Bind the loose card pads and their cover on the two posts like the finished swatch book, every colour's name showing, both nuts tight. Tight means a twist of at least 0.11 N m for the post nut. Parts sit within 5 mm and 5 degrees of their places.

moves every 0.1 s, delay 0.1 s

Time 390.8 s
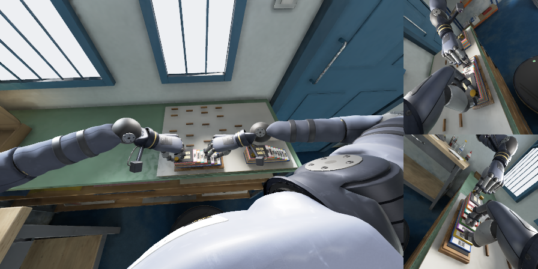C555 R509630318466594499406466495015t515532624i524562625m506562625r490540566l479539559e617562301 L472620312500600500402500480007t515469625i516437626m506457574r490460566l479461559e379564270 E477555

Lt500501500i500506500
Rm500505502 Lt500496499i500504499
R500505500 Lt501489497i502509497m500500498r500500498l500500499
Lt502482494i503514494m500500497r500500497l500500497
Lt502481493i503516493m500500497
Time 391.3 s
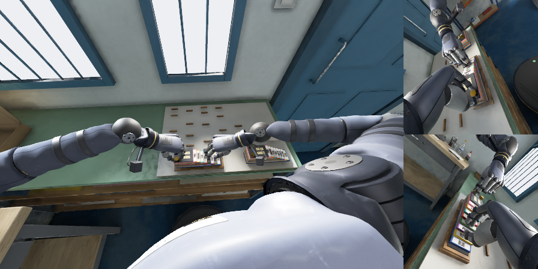C555 R509630318466594499406466495015t515532624i524562625m506562625r490540566l479539559e617562301 L472620312500600500402500480005t515468625i516440626m506456574r490460566l479461559e379564270 E477555

Lt501481494i502517494m500500497r500500497l501500497
Lt501482494m500500497r500500497
Lm500500497l501499498
Lm500500497r500500497l500500498
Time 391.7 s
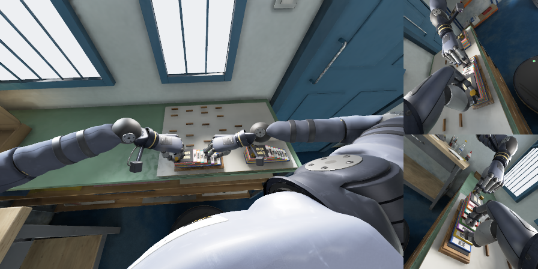C555 R509630318466594499406466495015t515532624i524562625m506562625r490540566l479539559e617562301 L472620312500600500402500480004t515467624i516440625m506456570r490460562l479461556e379564270 E477555

hold
Lm500500497r500499497l500500498
hold
Rm501504503 Lm500500497l500499498
R500504501 Lr499499499
hold
Lm500499499r499499499l500499499
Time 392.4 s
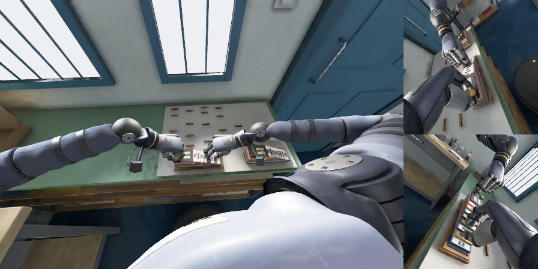C555 R509630318466594499406466495015t515532624i524562625m507562625r490540566l479539559e617562301 L472620312500600500402500480004t515467624i516440626m506456564r490459557l479459552e379564270 E477555

hold
R500504500
Rm500505502 Lt502484495i503516495m500500501r500500501l500500501
Lt500498499i500501499m500501502r500501502
R501503500 Lt500505500i500495500m500501503l500501502
Lm500500503r500501502l501501502
R500503500 Lt501503500r500500502l501501502
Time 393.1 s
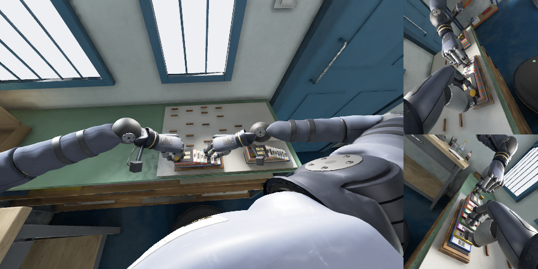C555 R509630318466594499406466495016t515532624i524562625m506563625r490540566l479539559e617562301 L472620312500600500402500480008t515470624i516438625m506456566r490459558l478459553e379564270 E477555

Li499498500m500500502r500500502
Rm500503502 Lr500500502l500500501
R499504500 Lt501496499i500504499m500500502l500500501
Lt501488498i502512498
Lt501480495i503520495r500500501l501500501
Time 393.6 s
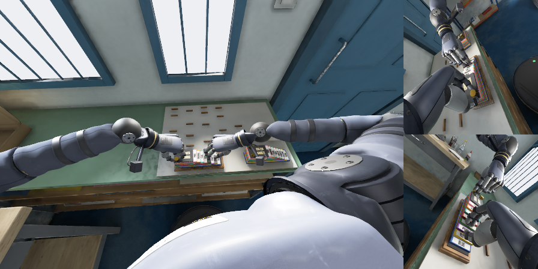C555 R509630318466594499406466495015t515532624i524562625m506562625r490540566l479539559e617562301 L472620312500600500402500480008t516470624i515437625m506456568r490459561l478460555e379564270 E477555

Lt496481495i503520494
Lt496481494r500500501
Li504520493m500500501
Lt499480493i504520492
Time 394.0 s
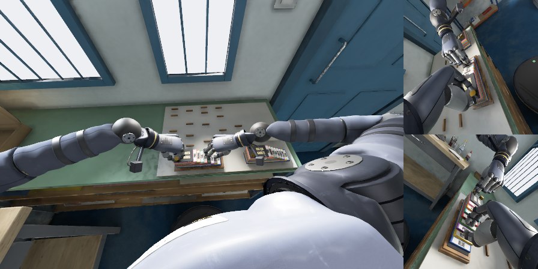C555 R509630318466594499406466495015t515532624i524562625m506562625r490540566l479539559e617562301 L472620312500600500402500480004t514467624i516440626m506456569r490459562l479460556e379564270 E477555

Lt499479493
Lt500478494
Lt500477494r500500501l500500501
hold
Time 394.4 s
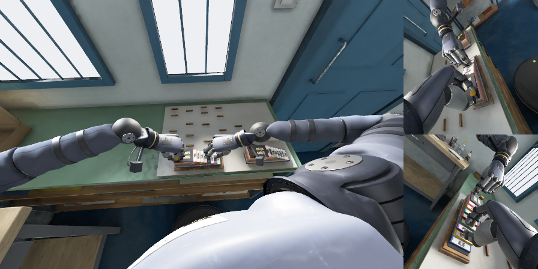C555 R509630318466594499406466495015t515532624i524562625m506562625r490540566l479539559e617562301 L472620312500600500402500480004t514467625i519441626m506456570r490459562l479460556e379564270 E477555

Lt501477494i502520493
Lt491495499i507504500
Lt489497499i506502500
Lt488499498i504498499
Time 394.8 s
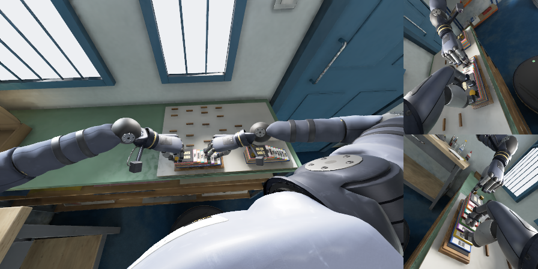C555 R509630318466594499406466495015t515532624i524562625m506562625r490540566l479539559e617562301 L471620312500600500402500480001t510466626i526444626m506456570r490459563l479460557e379564270 E477555

Lt495501498i502497499
Lt503505500i497494500
Lt510507500i491493500
Lt513505500i488495500
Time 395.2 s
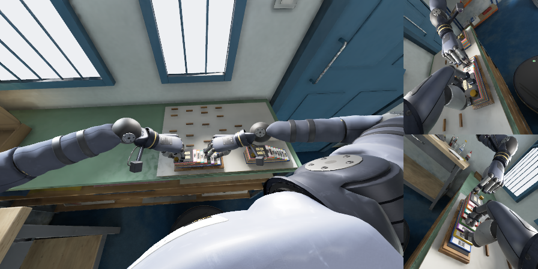C555 R509630318466594499406466495015t515532624i524562625m506562625r490540566l479539559e617562301 L472620312500600500402500480005t505468624i526439625m506456570r490459563l479460557e379564270 E477555

Lt510501499i491499500
Lt505493498i496508499
Lt502484496i501517496
Lt501479495i503521494
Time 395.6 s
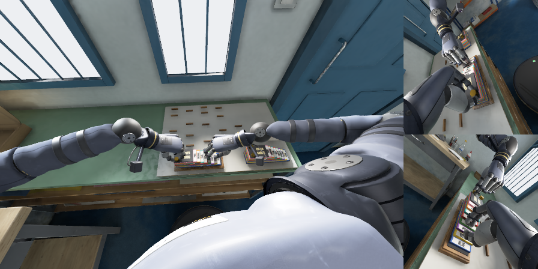C555 R509630318466594499406466495015t515532624i524562625m506562625r490540566l479539559e617562301 L472620312500600500402500480006t516468624i515439625m507456570r490459563l479460557e379564270 E477555

Lt497481494i503520493
Lt497481494
Lt498480493i504520492
Lt499479493
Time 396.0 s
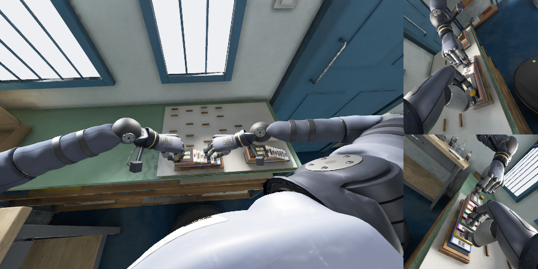C555 R509630318466594499406466495015t515532624i524562625m506562625r490540566l479539559e617562301 L472620312500600500402500480004t514467624i515440626m507456570r490459563l479460557e379564270 E477555

Lt500478493
Lt500478494
Lt501477494
Lt501477494i502520493
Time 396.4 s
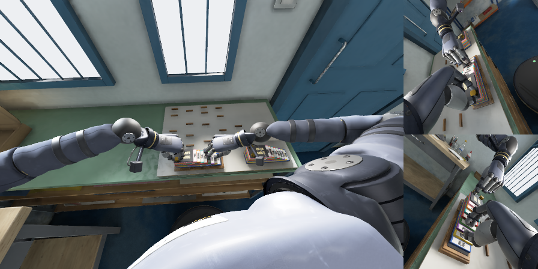C555 R509630318466594499406466495015t515532624i524562625m506562625r490540566l479539559e617562301 L472620312500600500402500480003t513467625i518440626m506456570r490459563l479460557e379564270 E477555

hold
Lt491496498i507504499
Lt488499498i506501499
Li505499499
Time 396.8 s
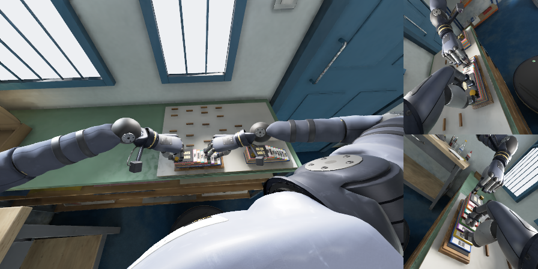C555 R509630318466594499406466495015t515532624i524562625m506562625r490540566l479539559e617562301 L471620312500600500402500480002t509466625i525442626m506456570r490459563l479460557e379564270 E477555

L500500501t498503500i499496500
R500505500 L500499500t507506500i493494500
R500504500m500505502 Lt512506500i488494500
Rm500505503 Lt512504500i490497500
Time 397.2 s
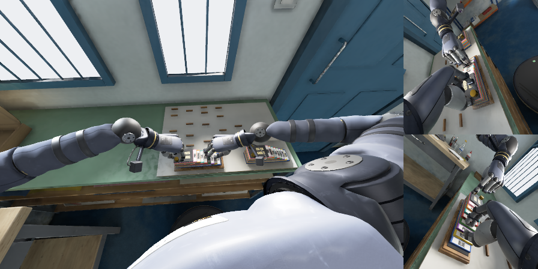C555 R509630318466594499406466495015t515532624i524562625m506562625r490540566l479539559e617562301 L472620312500600500402500480007t507468624i523438626m506456570r490459563l479460557e379564270 E477555

Lt507497499i495504499
Lt503487497i500514497
Lt502480495i503520495
Lt497480495i503520494
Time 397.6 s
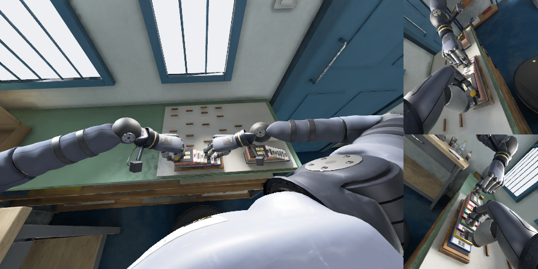C555 R509630318466594499406466495015t515532624i524562625m506562625r490540566l479539559e617562301 L472620312500600500402500480005t516468624i516440625m507456570r490459563l479460557e379564270 E477555

Lt498481494i503519493
Lt498480493i503519492
Rm501505502 Lt500479493i504520492
R500504501
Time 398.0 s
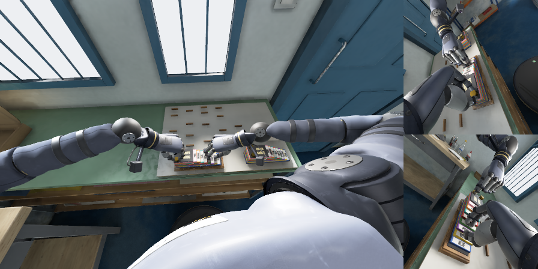C555 R509630318466594499406466495015t515532624i524562625m506562625r490540566l479539559e617562301 L472620312500600500402500480004t513467625i517441626m506456570r490459563l479460557e379564270 E477555

Lt501478493
Lt501478494i499520492
Lt502478494
Lt502478494
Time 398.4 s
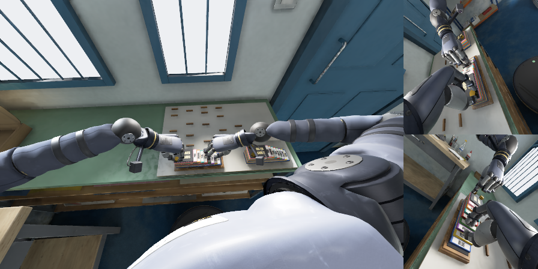C555 R509630318466594499406466495015t515532624i524562625m507562625r490540566l479539559e617562301 L472620312500600500402500480002t512466625i522443626m506456570r490459563l479460557e379564270 E477555

Lt493497499i502501500
Lt491499499i504499500
Lt491500499i505498500
Lt497501499i501497499
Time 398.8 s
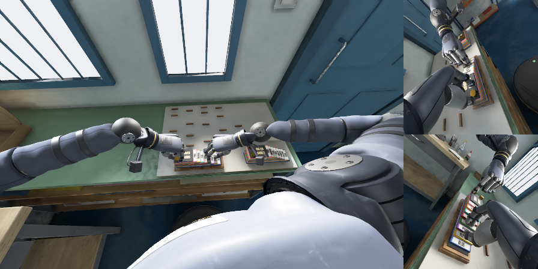C555 R509630318466594499406466495016t515532624i524562625m507562625r490540566l479539559e617562301 L472620312500600500402500480002t505466625i526442626m506456570r490459563l479460557e379564270 E477555

Lt504504500i496495500
Rm500504502 Lt510505500i491494500
Lt512504500i490496500
Lt508500499i493501499
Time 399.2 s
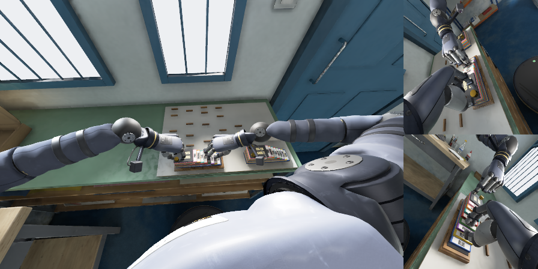C555 R509630318466594499406466495016t515532624i524562625m507562625r490540566l479539559e617562301 L472620312500600500402500480009t510470625i520436626m506456570r490459563l479460557e379564270 E477555

Lt504491498i498510498
Lt502482495i502518495
Lt502479494i503520494
Lt497481494
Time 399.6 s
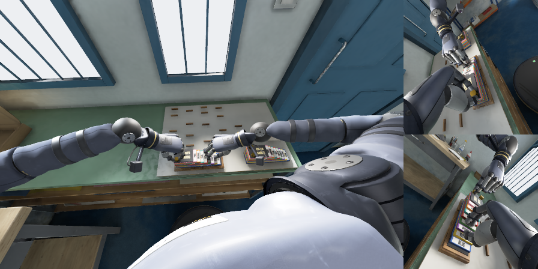C555 R509630318466594499406466495016t515532624i524562625m507562625r490540566l479539559e617562301 L472620312500600500402500480004t515467624i516440625m506456570r490459563l479460557e379564270 E477555

Rm499503502 Li503519493
Lt498481494
hold
Lt500480493i503520492
Rm500503503 Lt500479493
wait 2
Rm501504502
Lt497501500i504499500
Lt495503500i505496500
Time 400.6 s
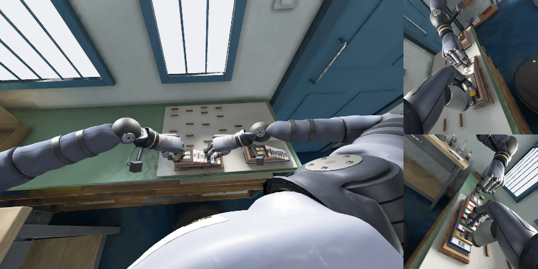C555 R509630318466594499406466495015t515532624i524562625m506561626r490540566l479539559e617562301 L472620312500600500402500480004t513467624i517441626m506456570r490459563l479460557e379564270 E477555

Rt500500501 Lt496503500
Lt500503500i499497500
Lt504502500i495498500
Rm500504502 Lt507502500i494499500
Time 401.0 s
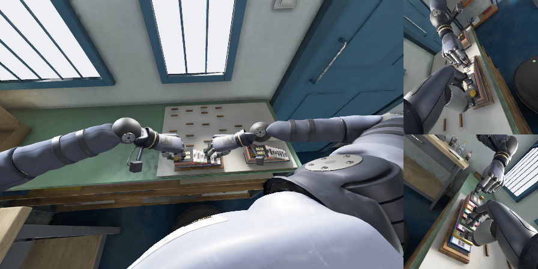C555 R509630318466594499406466495015t515531625i524562625m506562626r490540566l479539559e617562301 L472620312500600500402500480010t510471625i520436626m506456570r490459563l479460557e379564270 E477555

Lt506499500i496501500
Lt503493499i499507499
Lt501484496i502516496
Lt501479494i503520494
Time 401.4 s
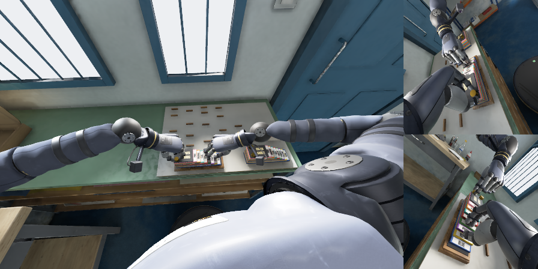C555 R509630318466594499406466495015t515532625i524562625m506562625r490540566l479539559e617562301 L472620312500600500402500480006t516469624i516439625m507456570r490459563l479460557e379564270 E477555

Lt497481494i503520493
hold
Lt498481494
hold
R500505500
Lt500480493i504519492
hold
Lt500479493
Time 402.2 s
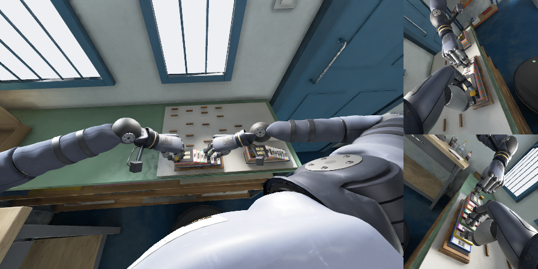C555 R509630318466594499406466495015t515532625i524562625m506562625r490540566l479539559e617562301 L472620312500600500402500480004t514467625i517441626m506456570r490459563l479460557e379564270 E477555

hold
Lt498500500i500499500
Rt500500499 Lt498503500i501496500
Lt498504500i501496500
Rm501504501 Lt499503500i500497500
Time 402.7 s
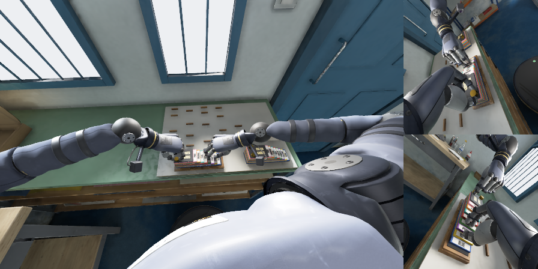C555 R509630318466594499406466495015t515532624i524562625m506562625r490540566l479539559e617562301 L472620312500600500402500480007t512469625i519438626m506456570r490459563l479460557e379564270 E477555

Lt502502500i498498500
Lt504501500i496499500
Rm500504502 Lt504500500
Lt503496499i498504499
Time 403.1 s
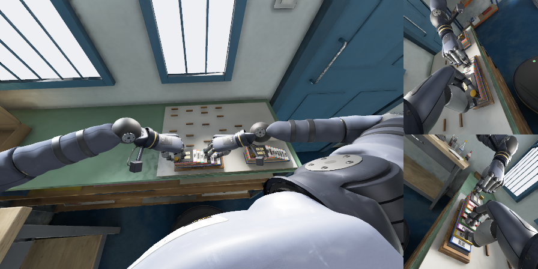C555 R509630318466594499406466495016t515532624i524562625m507562625r490540566l479539559e617562301 L472620312500600500402500480011t515472625i516435626m506456570r490459563l479460557e379564270 E477555

Lt502488497i501512497
Ri499500500 Lt501480495i503520495
Rt500500501m500504503 Lt497480494i504520494
hold
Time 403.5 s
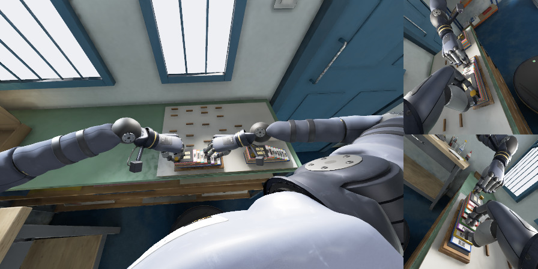C555 R509630318466594499406466495016t515532624i524562625m506562625r490540566l479539559e617562301 L472620312500600500402500480005t516468624i516440625m507456570r490459563l479460557e379564270 E477555

Rm500503503
hold
Ri501500500 Li500518493
hold
Rt500500499
Lt500481494
Rm501504502 Li503519493
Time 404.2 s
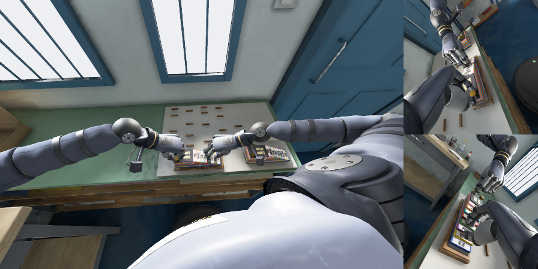C555 R509630318466594499406466495015t515532624i524562625m506562625r490540566l479539559e617562301 L472620312500600500402500480004t513467624i516441626m506456570r490459563l479460557e379564270 E477555

Lt504480494i502518493
Lt503487496i501511496
Lt502499499i500500499
Lt501504500i501495500
hold
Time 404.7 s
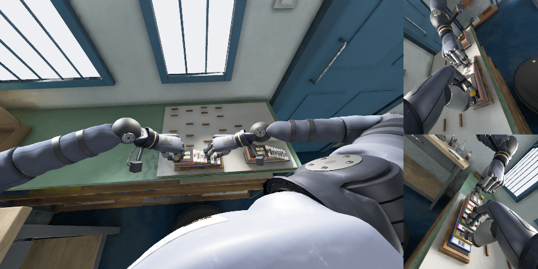C555 R509630318466594499406466495016t515532624i524562625m507562625r490540566l479539559e617562301 L472620312500600500402500480005t514468625i516440626m506456570r490459563l479460557e379564270 E477555

Li499497500
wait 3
Rm500504503 Lm500500502r500500502l500500501
Ll500501503
Lt500498500i499501500m500501504r500500503
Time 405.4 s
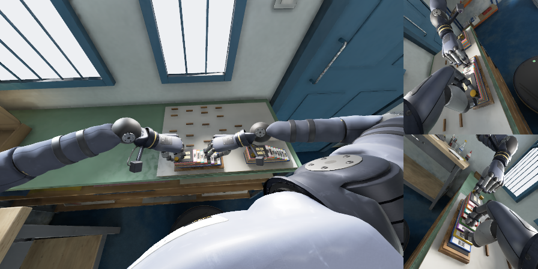C555 R509630318466594499406466495016t515532624i524562625m506562625r490540566l479539559e617562301 L472620312500600500402500480011t515471625i516436626m507456571r490459564l478460557e379564270 E477555

Lt500494500i500505500
hold
Lt500499500i501506500
Lt501495499i501504499
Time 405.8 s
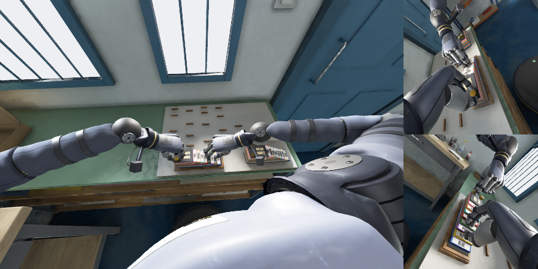C555 R509630318466594499406466495015t515532624i524562625m506562625r490540566l479539559e617562301 L472620312500600500402500480006t515469625i515439626m507457574r490459566l478461560e379564270 E477555

Lt501489496i501510496m500500498r500500498l501500498
Rm500505502 Lt502482494i502515494m500500497r500500497
R500506500 Lt502481494i503517494m500500497l501500497
Lt502482494i503516494m500500497r500500497
R500505500 Lm500500497r500500497l501500497
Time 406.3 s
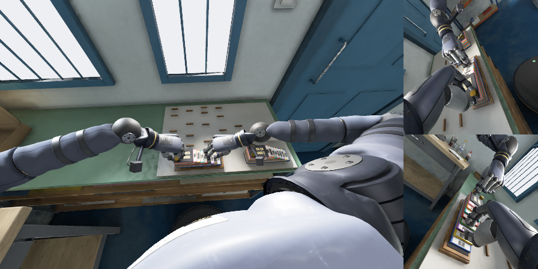C555 R509630318466594499406466495015t515532624i524562625m506562625r490540566l479539559e617562301 L472620312500600500402500480004t515467624i516440625m507456571r490459563l479461557e379564270 E477555

Lm500500497r500500497
Lm500500497r500500497l500500498
Rm500505503 Lm500500497l500500498
Lt503482494m500500497r500499497l500499498
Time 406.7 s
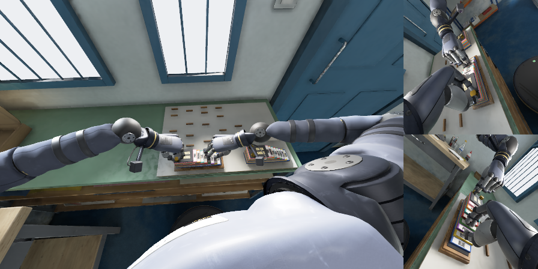C555 R509630318466594499406466495015t515532624i524562625m506562625r490540566l479539559e617562301 L472620312500600500402500480004t515467624i516440625m507456568r490460560l479461554e379564270 E477555

hold
Lm500500497r500499498l500499499
hold
hold
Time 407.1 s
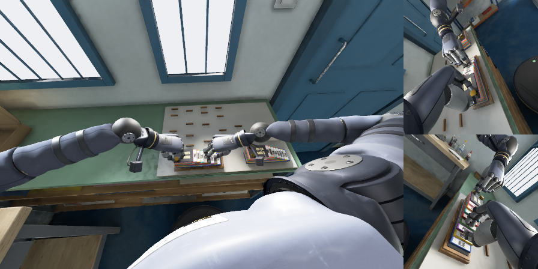C555 R509630318466594499406466495015t515532624i524562625m506562625r490540566l479539559e617562301 L472620312500600500402500480004t515467624i516440625m507456564r490459557l479460552e379564270 E477555

Lm500499499r499499499l500499499
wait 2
Lt502485495i502514495m500500501r500500501l500500501
Lt500500499i500500499m500501502r500501502l500501502
Lt500505500i500495500m500501503r500501503
Lm500500503l501501502
Rm501505503 Lt501503500r500500502
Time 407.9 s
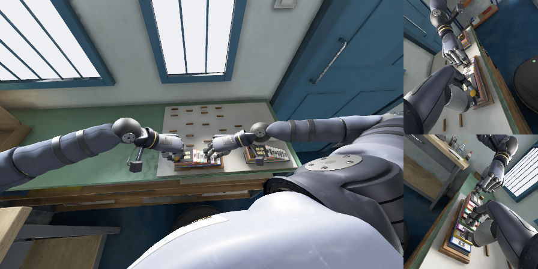C555 R509630318466594499406466495015t515532624i524562625m506562625r490540566l479539559e617562301 L472620312500600500402500480007t515469624i516438625m507456565r490459558l478459553e379564270 E477555

Rm501505504 Li499499500m500500502r500500502l501500502
hold
Lt501495499i500505499m500500502
R501505500 Lt501487497i501513497r500500501l500500501
Rm501506503 Lt502479495i503520494
